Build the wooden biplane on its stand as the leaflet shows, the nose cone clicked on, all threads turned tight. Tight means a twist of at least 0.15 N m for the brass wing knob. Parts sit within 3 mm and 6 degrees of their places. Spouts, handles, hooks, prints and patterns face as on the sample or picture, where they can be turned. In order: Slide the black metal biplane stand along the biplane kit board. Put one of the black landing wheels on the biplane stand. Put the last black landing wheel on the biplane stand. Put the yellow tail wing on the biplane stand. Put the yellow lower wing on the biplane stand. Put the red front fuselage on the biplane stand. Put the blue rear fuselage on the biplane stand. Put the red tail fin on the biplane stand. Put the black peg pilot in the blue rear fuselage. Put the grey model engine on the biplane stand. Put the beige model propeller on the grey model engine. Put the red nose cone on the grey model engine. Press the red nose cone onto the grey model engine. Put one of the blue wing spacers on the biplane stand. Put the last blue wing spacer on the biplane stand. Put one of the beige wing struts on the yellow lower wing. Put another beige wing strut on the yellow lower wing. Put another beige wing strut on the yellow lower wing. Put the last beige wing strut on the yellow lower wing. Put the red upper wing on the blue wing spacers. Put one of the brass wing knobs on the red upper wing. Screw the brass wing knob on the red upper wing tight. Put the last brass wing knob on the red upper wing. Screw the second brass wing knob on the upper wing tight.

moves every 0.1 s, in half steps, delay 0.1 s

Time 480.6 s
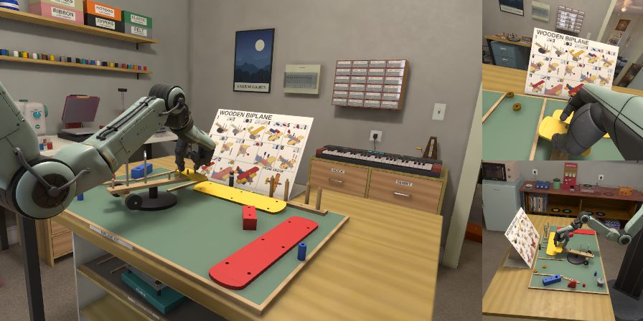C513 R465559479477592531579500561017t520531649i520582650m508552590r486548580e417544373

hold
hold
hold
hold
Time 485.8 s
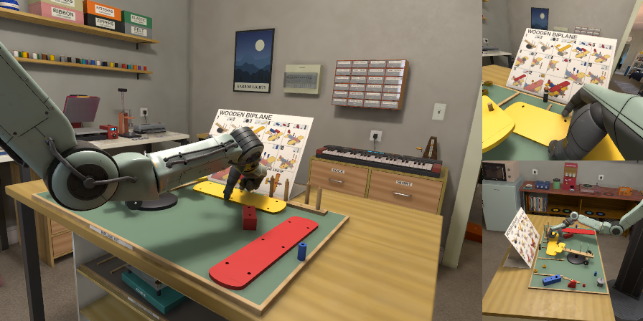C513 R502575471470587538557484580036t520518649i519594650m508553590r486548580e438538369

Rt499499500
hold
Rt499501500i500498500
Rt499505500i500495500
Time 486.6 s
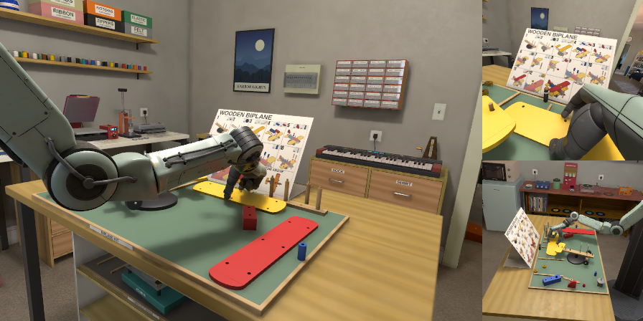C513 R502575471470587538557484580032t520521649i519591651m508552590r486548580e438538369

Rt501526494i504472493m500499496r500500496
Rt503538489i506460488
Rm500500496r500500496
R500502500502500498500m500500496r500500497
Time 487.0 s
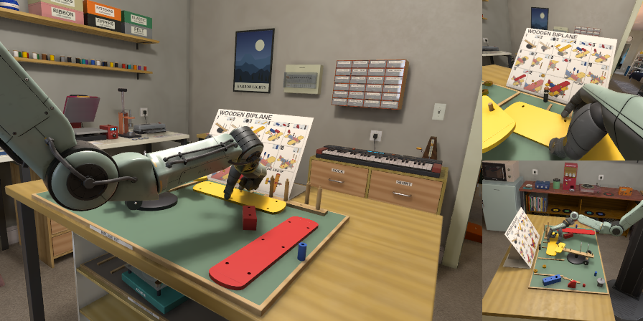C513 R502575471470587538557485580031t520521649i519591650m508552586r486548576e438538369

Rm500500496r500500497
Rm500500496r500501497
R500504500500500500500m500500496r500501497
hold
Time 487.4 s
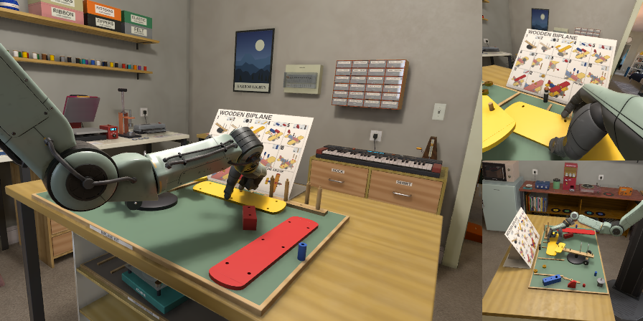C513 R502575471470587539557484581031t520521649i519591650m508552581r486549572e438538369

Rm500501497r500501497
R500502502
R500490502
R502476500m500501498r500502498
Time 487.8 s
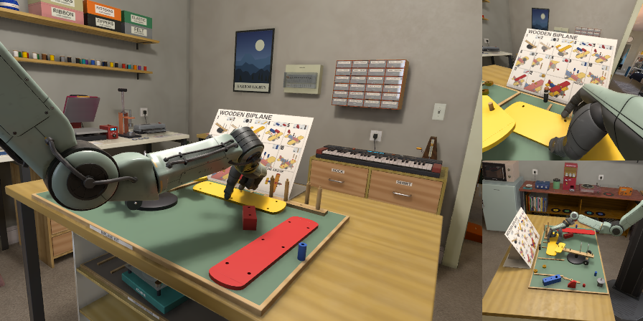C513 R502575471470587538557484581032t521521649i519591650m508553577r486550569e438538369

R519456495504504503500
R537442487505508505500
R519432477510514510500
R482430468514520515500
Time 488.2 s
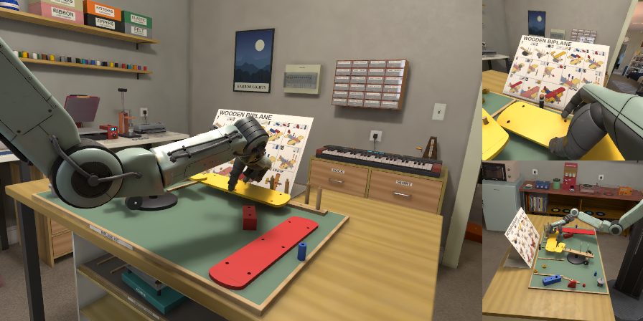C513 R507564469469585543561483577032t521521649i519591650m508554575r486552567e440537368

R450432464512522514500
R429436466508518514500
R416444470506514513500
R412452471504514513500
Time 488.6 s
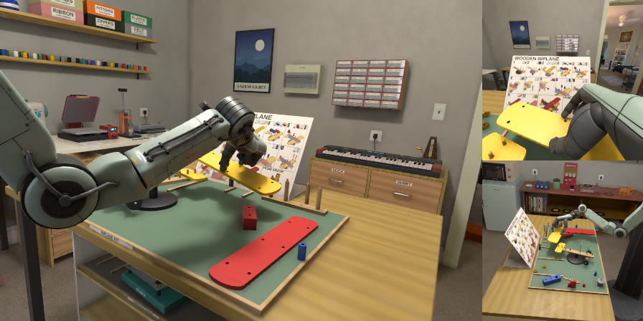C513 R497551463468579553573484567032t521521649i519591650m508554575r486552567e431544362

R409456473500510510500
R403458474499506508500
R399460477495504505500
R398464479491502504500
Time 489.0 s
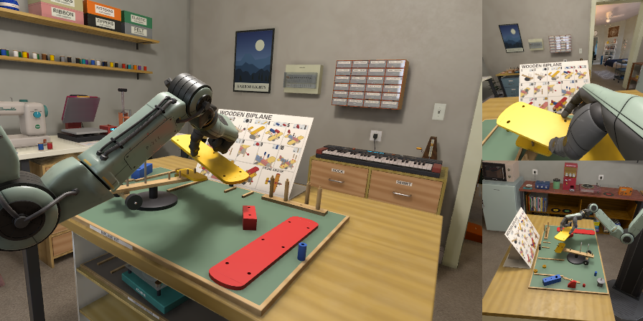C513 R474540456468576557580489559032t521521649i519591650m508554575r486552567e416550355

R398468481489500502500
R398472481488496500500
R397476485484494497500
R399484487481492494500
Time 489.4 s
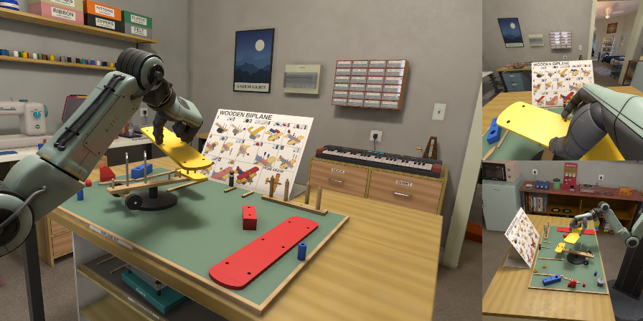C513 R452533451469580551580494559032t521521649i519591650m508554575r486552567e409552354

R414496492481490494500
R432508495483490495500
R460516497489492496500
R482520499494496499500
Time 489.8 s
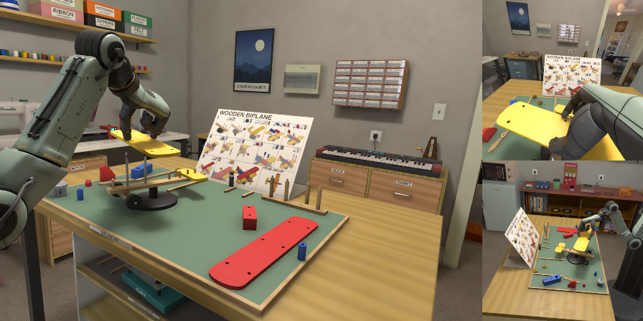C513 R435533449471588538577498564032t521521649i519591650m508554575r486552567e405552355

R494516499
R500510500
hold
R500502500
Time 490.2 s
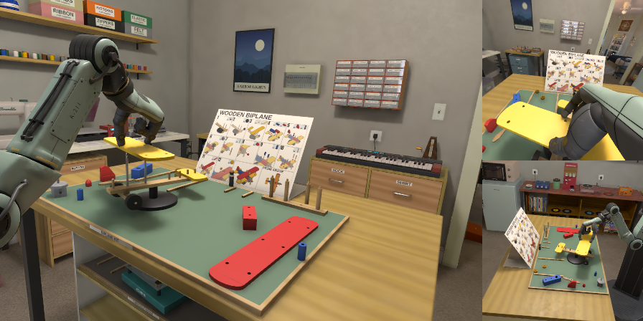C513 R434536449470588537576499565032t521521649i519591650m508554575r486552567e404552354

hold
hold
hold
hold
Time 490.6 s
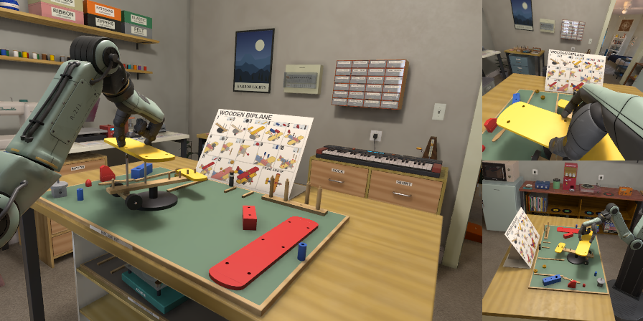C513 R434537449470588537576499565032t521521649i519591650m508554575r486552567e404552354

hold
hold
hold
hold
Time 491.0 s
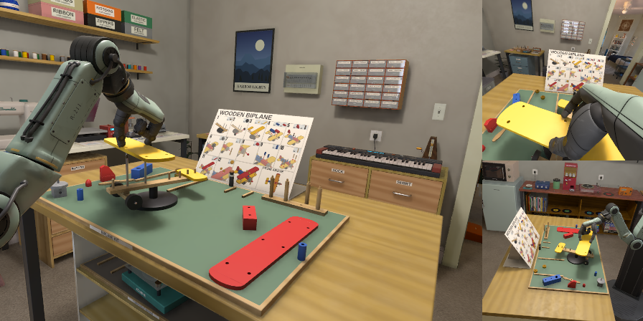C513 R434537449470588537576499565032t521521649i519591650m508554575r486552567e404552354

hold
hold
hold
hold
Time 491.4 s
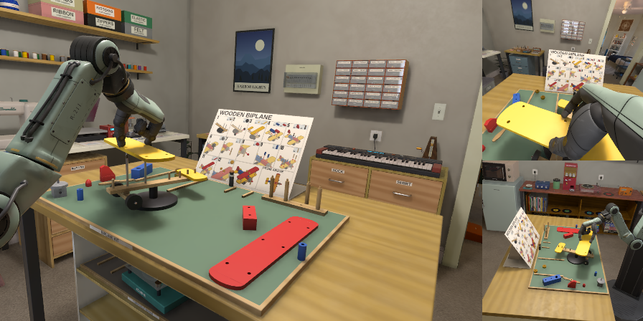C513 R434537449470588537576499565032t521521649i519591650m508554575r486552567e404552354

hold
hold
hold
hold
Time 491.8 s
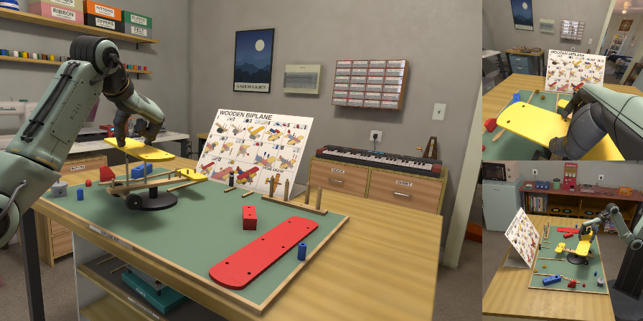C513 R434537449470588537576499565032t521521649i519591650m508554575r486552567e404552354

hold
hold
hold
hold
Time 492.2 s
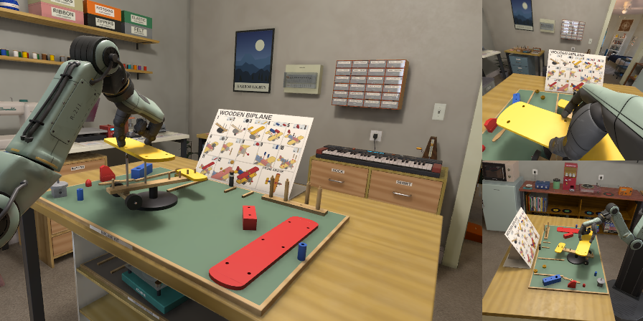C513 R434537449470588537576499565032t521521649i519591650m508554575r486552567e404552354

hold
hold
hold
hold
